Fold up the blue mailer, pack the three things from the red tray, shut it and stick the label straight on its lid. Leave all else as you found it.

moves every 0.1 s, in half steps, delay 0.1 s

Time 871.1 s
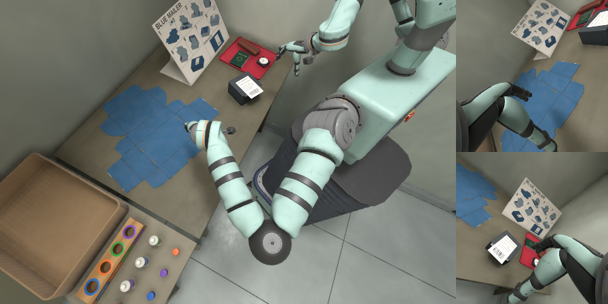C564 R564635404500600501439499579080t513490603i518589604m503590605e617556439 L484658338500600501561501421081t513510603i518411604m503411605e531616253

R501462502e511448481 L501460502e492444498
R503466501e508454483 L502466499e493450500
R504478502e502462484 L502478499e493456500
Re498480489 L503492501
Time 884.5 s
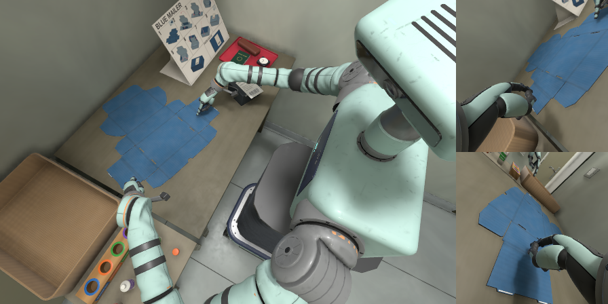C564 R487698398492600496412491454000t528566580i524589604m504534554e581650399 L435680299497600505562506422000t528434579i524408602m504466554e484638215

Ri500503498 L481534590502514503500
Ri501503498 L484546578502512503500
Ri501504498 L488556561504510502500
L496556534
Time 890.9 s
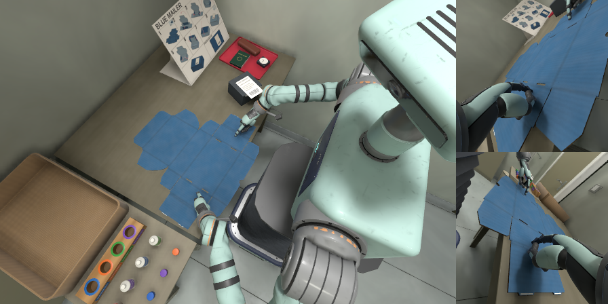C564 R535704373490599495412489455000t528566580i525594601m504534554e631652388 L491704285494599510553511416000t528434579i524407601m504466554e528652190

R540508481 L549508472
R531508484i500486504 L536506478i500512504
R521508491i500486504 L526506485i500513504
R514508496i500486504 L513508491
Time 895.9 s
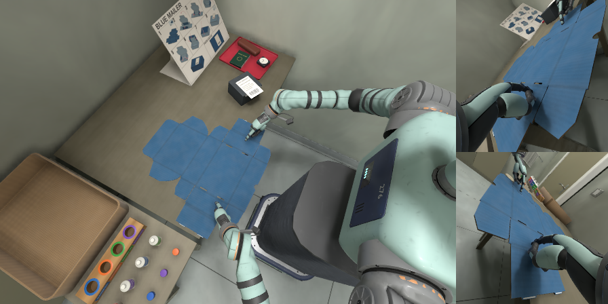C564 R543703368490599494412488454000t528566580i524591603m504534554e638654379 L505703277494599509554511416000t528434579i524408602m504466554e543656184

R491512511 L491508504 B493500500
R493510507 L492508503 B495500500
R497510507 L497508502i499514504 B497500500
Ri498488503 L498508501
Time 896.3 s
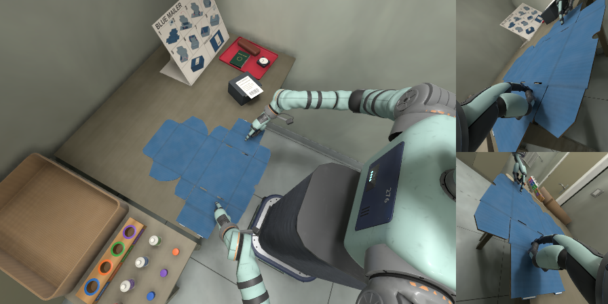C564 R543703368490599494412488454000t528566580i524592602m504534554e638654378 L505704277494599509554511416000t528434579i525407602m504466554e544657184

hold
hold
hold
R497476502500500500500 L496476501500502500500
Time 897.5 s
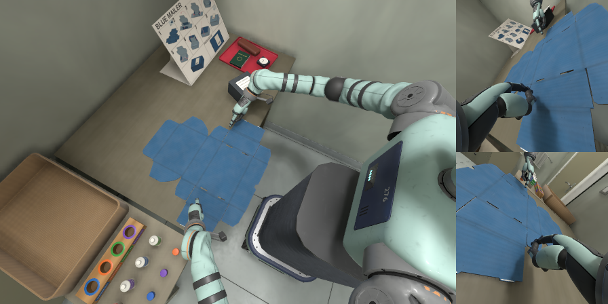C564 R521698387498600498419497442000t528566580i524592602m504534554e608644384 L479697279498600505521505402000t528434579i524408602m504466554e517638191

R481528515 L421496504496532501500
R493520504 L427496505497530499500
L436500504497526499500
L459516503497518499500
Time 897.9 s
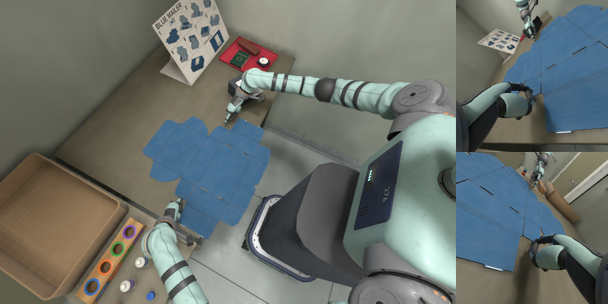C564 R518702389499600499420498440000t528566580i524593602m504534554e603644382 L462697280500600503499503400000t528434579i524408602m504466554e509636206

L482528502498510501500
L493520500
hold
hold
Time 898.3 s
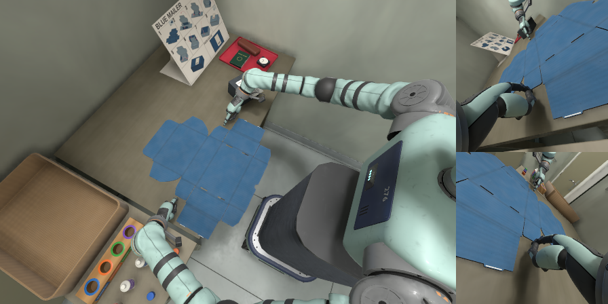C564 R518702389499600499420498440000t528566580i524593602m504534554e603644382 L459702280500600502494502400000t528434579i524408602m504466554e509637212

hold
hold
hold
R502504496 L507504500
R501512494500498500500 L512512499
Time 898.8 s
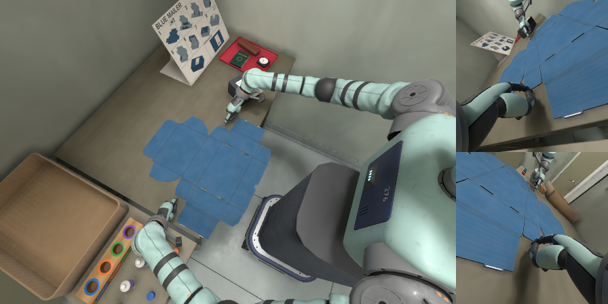C564 R518703389499600499420498440000t528566580i524593602m504534554e603644382 L460703280500600502494502400000t528434579i524407602m504466554e509638212

R497508488 L512508507
R495506482 L512504514
R491506479i501500500 L511504517
R491504479i502501499 L512504518497500499500i501500500
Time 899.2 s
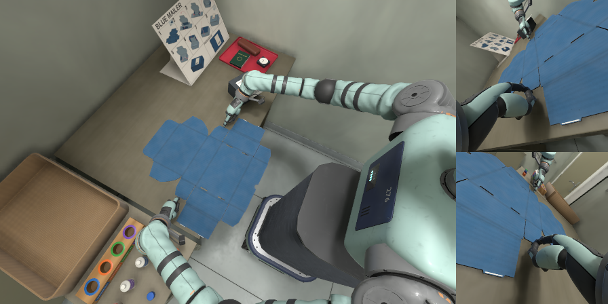C564 R517702387497600498420497440000t528566580i521588604m504534554e602645381 L461703282500600503495503400000t528434579i522412603m504466554e510638213

R493502486i503503499 L510500515i503496499
R495498489i504505498 L507496507i504493498
R499490491i504507498 L506488506i504491498
R501480490i505510497 L507480507i505490498
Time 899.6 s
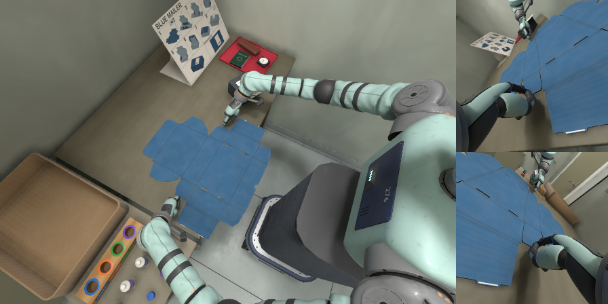C564 R516702385498600498420498440000t528566580i521581605m504534554e602645381 L462702284500600502495502400000t528434579i521418605m504466554e509638212

R498470487i506512497 L508470509i505489497
R496464483i506513496 L512462514i505488496
R491462479i506516495 L515462519i506485495
R491464479i506518494 L514464517i506483495
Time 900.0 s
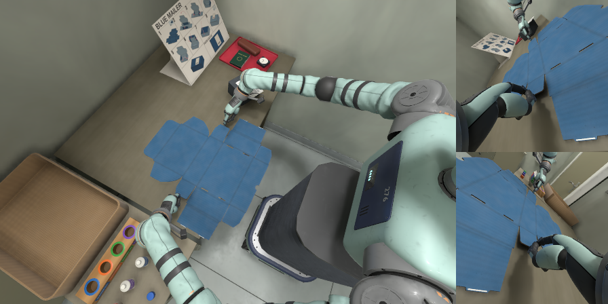C564 R515695383499600499420499440000t528566580i522578605m504534554e603643383 L463695286500600501495501400000t528434579i522422605m504466554e508635210

R501470497i506520494 L502470499i506481494
R513480520i506521493 L491480479i506480493
R519510533i504518493 L483508468i504484493
R520538534i499504498 L482536462i500495498
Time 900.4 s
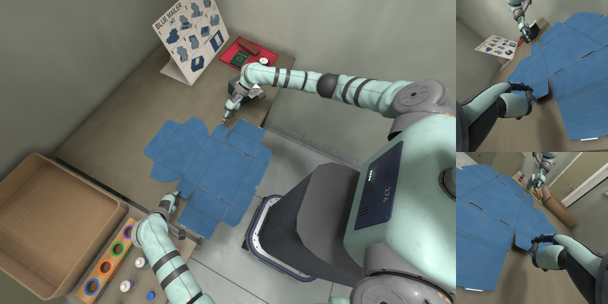C564 R517692387499600499420498440000t528566580i528599598m504534554e604642385 L461692282500600502495502400000t528434579i528402599m504466554e508634208

R514548522i496495503 L491548475i497504502
R506546506i496492504 L499546491i496507503
R503526501i498494503 L501528497i497506503
R502506499
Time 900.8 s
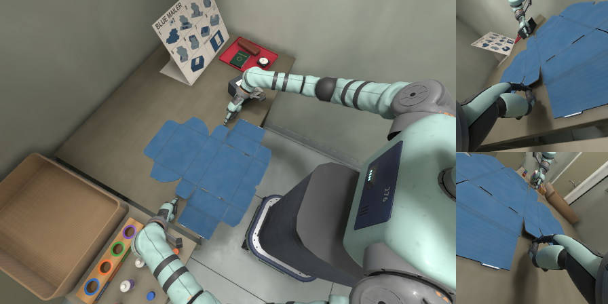C564 R518702390499600499420498440000t528566580i525594601m504534554e603644382 L460702279501600502495502400000t528434579i524406601m504466554e510638211

hold
Ri500499500 Li500501500
R503498498 L504498499
R502502489498500501500 L511502505503500501500
R499506481498500504500 L515506512504500499500
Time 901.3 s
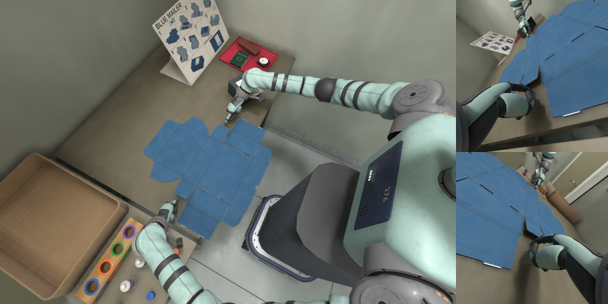C564 R518702389499600499420498440000t528566580i524592602m504534554e603645382 L460702280500600502495502400000t528434579i524408602m504466554e510638211

R498506479496500508500 L514506514509500499500
R496502479492502510500 L514502517512500499500
R492494481491500511500 L512494518514500500500
R491488479490498514500i501503499 L512488518516500499500
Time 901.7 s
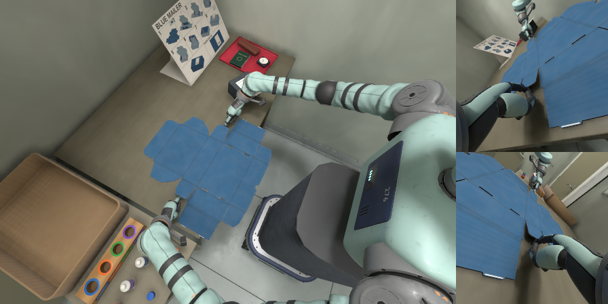C564 R517703385492600494420490441000t528566580i522588603m504534554e605647380 L463703283501600509495509401000t528434579i522413604m504466554e512641211

R490482478492500513500i502504499 L513480520514500500500i503496499
R490478478496500508500i503509497 L513476520510502501500i504492498
R492478477i504512496 L513478520504502499500i504490497
R491478479500498500500i504511496 L512478521i504491497
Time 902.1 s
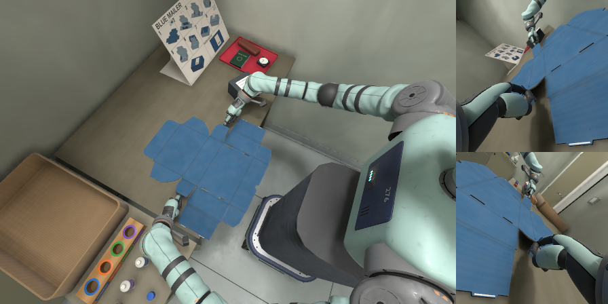C564 R515699381484598489421481441000t528566580i523589603m504534554e607648379 L465699287501598519495519402000t528434579i523413604m504466554e513642209

R487472473 L516472528i503494497
R483472463 L523472535i502493497e490488507
R482478462 L524478537i502494497
R482486462 L522486536i501496498
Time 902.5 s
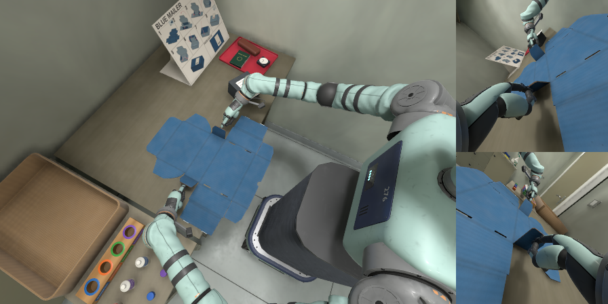C564 R512694375485598489422481441000t528566580i525595601m504534554e605648379 L468694293501598519495519402000t528434579i526405601m504466554e511640210

R482494462 L522494536i500498499
R482500462 L522500536
R484508465 L520508534
R485514467i499500500 L519514533i499500500
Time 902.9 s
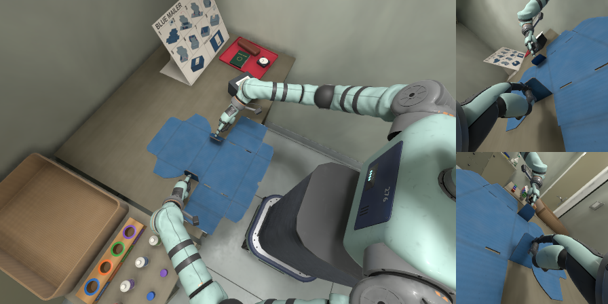C564 R507694367485598488422481441000t528566580i526596601m504534554e602649376 L472694302501598519495519402000t528434579i526403600m504466554e511641214

R487520470 L518518527i499501500
R488522474i499499500 L516522523
R492522481i500498501 L511524517i499502501
R496522486i500497501 L509522513i499504502
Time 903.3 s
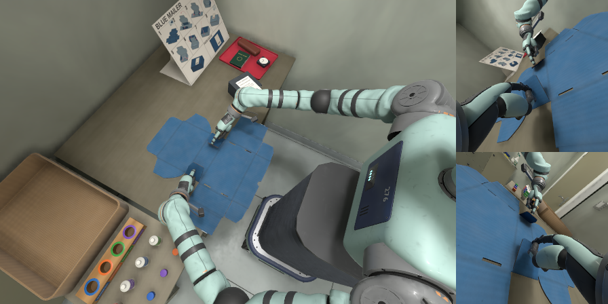C564 R504699360485598488422481441000t528566580i525595601m504534554e599651372 L476699308501598519495519402000t528434579i525404600m504466554e513644219

R496520491 L508520509
R498514494i500497501 L505516504
R502508496 L503508501i500503501
Ri499497501 Li500503501
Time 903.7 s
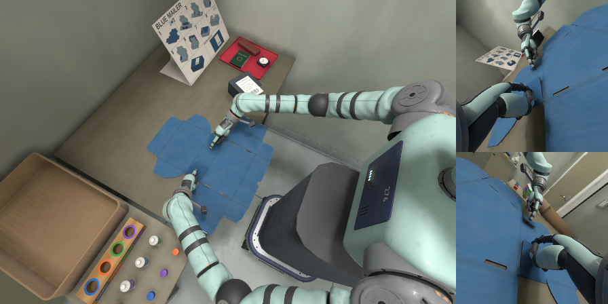C564 R503703359485598488422480441000t528566580i525594601m504534554e598652370 L477703309501598519495519402000t528434579i524406601m504466554e514645222

R503498501 Li500504502
Ri499496501
R502496503i499496502 L502496499i500505502
R510484515 L503480501
R520470530i499496502 L504464499
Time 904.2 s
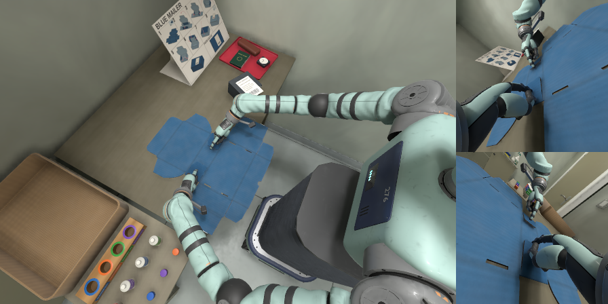C564 R504702360485598488422481441000t528566580i524593602m504534554e598652371 L477702309501598519495519402000t528434579i524409602m504466554e514645221

R524464537i499496501 L500458493
R525464538 L495462482i499500500
R527468540 L488468472i500498499
R526472543 L483476463
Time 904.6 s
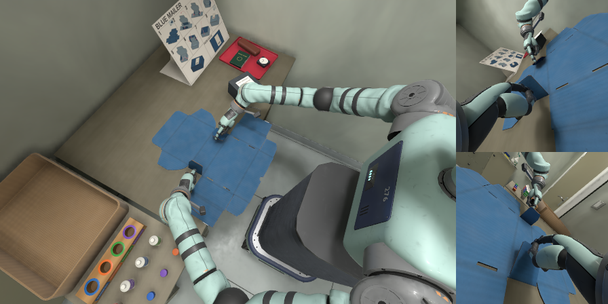C564 R510695370484598488422481441000t528566580i524590602m504534554e604649377 L475694305501598519495519402000t528434579i524409602m504466554e512641216

R525476546 L480480463
R529476541500502500500i500502500 L486476464500502500500i500499500
R553474511498506504500 L510452472496508501500
R576474473494510509500i501502499 L538432484491512501500
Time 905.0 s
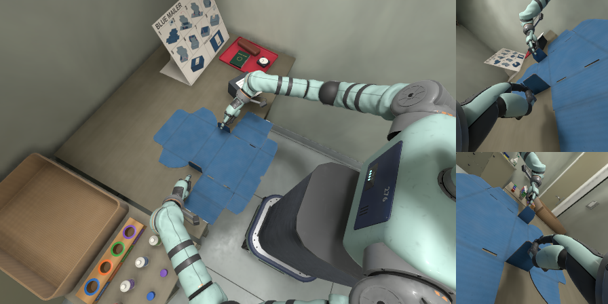C564 R517690376483598488421479443000t528566580i524591603m504534554e613648382 L473688298501598517492517402000t528434579i524408602m504466554e510638209

R584486449492512510500 L564444513489514502500e481464489
R579500435492510510500e596532475 L579474539488516501500
R570510429493510512500i500501500e589536460 L577502554488518501500
R567516427493510512500e585532451 L567524561487516502500
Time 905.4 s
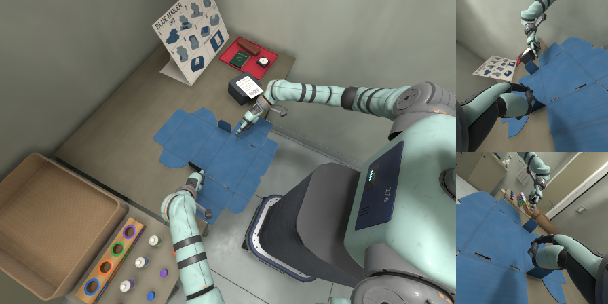C564 R534690363474595486418470451000t528566580i525592602m504534554e635654378 L488682305501600509481509402000t528434579i524408602m504466554e507633211

R566516425492510510500e583530445 L554546560488516501500
R568514426492510510500e582526436 L544560555491514501500
R568514426493510512500 L534560544494510502500
R567514427495510511500 L523554531497508502500
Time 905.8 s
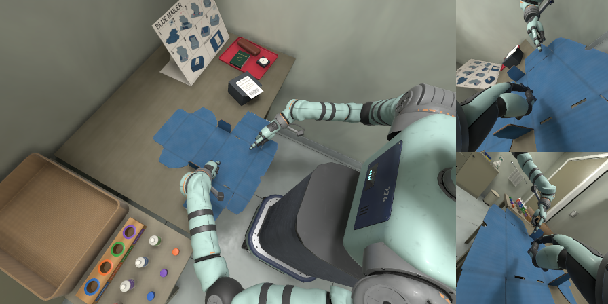C564 R548693347465592483417461460000t528566580i524592602m504534554e655660363 L498694317501600501471501404000t528434579i524408602m504466554e509639226

R567516424495510511500 L512546514
R566516425495510511500e575496414 L503534501
R562524427495510511500e567490420 L499526496
R554534433495508511500e554484440 L498522494
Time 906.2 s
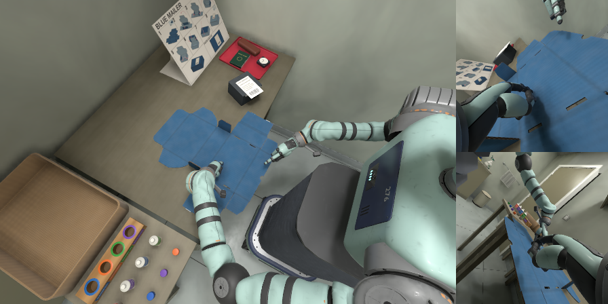C564 R563698331456588484418453468000t528566580i524592602m504534554e672659345 L499702319501600501469501405000t528434579i525407602m504466554e512642230

R525556455496504505500e515498476 L501522494497500502500
R493572478e478512507 L501518497
R476564492e464520514
R472544497e465520509
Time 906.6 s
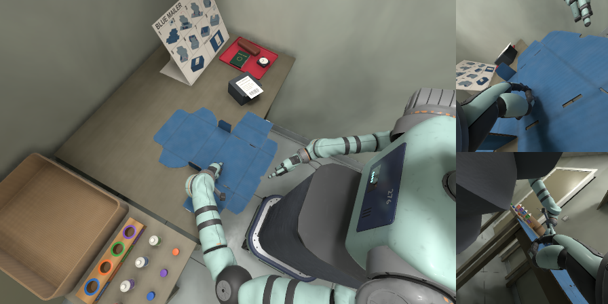C564 R563711323453587483418450470000t528566580i524592602m504534554e670661343 L499703318501600503469503405000t528434579i525403600m504466554e513643230

R483522499500500500500 Li500506502
Li500507503
hold
hold
